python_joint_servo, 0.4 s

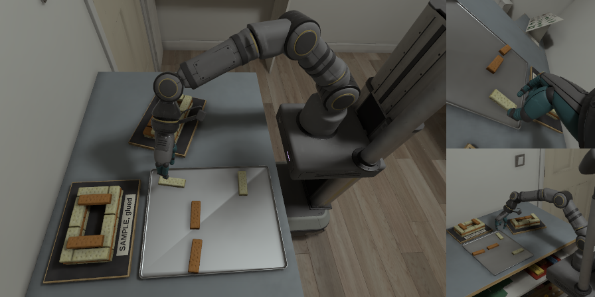R joints -1 40 17 71 27 54 -74, 560 214 63, 0 1 -100, 27 96 2, 19, tips 13 18 105, 13 61 106, 5 36 62. Torso joints 469. Base. Camera 472 525 631, -9 -54 -83, -100 7 6
arm.servo_j([-0.022, 0.696, 0.303, 1.242, 0.474, 0.941, -1.297])
arm.gripper.move(0.019)
arm.move_thumb(0.013, 0.018, 0.105)
arm.move_index(0.013, 0.061, 0.106)
arm.move_middle(0.005, 0.036, 0.062)
torso.move(0.469)
base.move(0.000, 0.000, 0.000)

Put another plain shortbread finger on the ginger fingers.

arm.servo_j([-0.033, 0.774, 0.326, 1.214, 0.462, 0.938, -1.375])
arm.move_middle(0.005, 0.037, 0.062)
